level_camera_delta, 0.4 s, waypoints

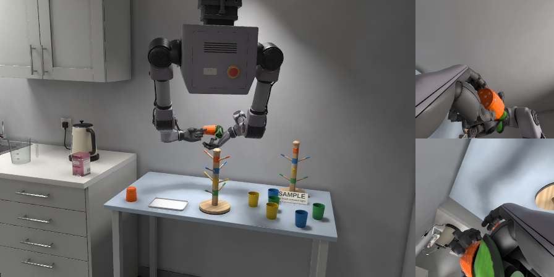R 6 454 2041, -97 -17 16, -18 98 -6, 56, tips 15 12 125, 24 82 125, 5 82 125, -11 40 66, -27 38 60. L 3 413 2047, 96 -21 -20, -25 -26 -93, 42, tips 14 -16 124, 23 -73 126, 5 -73 125, -12 -43 56, -28 -40 51. Base. Camera 1568, 1 22 98, 100 -3 0

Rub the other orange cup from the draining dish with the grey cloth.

R491488472425513509486t497506500i500500500m500500500r500500499l500500499 L503497501527495496485t504467492i499515497m500514496r500500500l500500500
